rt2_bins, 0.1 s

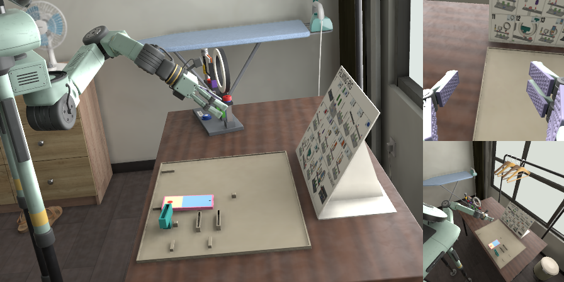R 674 -196 976, 68 -29 -67, -39 -92 0, 92. Base. Camera -23 -1596 1497, 39 84 -38, 88 -46 -11

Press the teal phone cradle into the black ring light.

0 118 112 126 128 128 126 59 128 128 128
